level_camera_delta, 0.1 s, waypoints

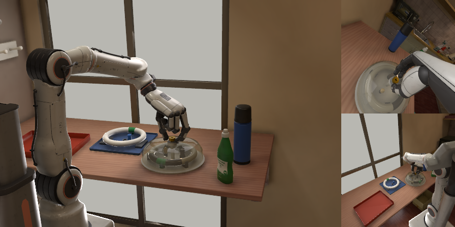R -12 563 1416, 0 100 0, 92 0 -40, 32, tips 21 40 176, 34 93 178, 9 92 178, -14 57 94, -30 56 85. Base. Camera 1433, -1 31 95, 100 3 0

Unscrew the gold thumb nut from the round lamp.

R499501502498572500499t500500500r500500500l501500499 B500499500
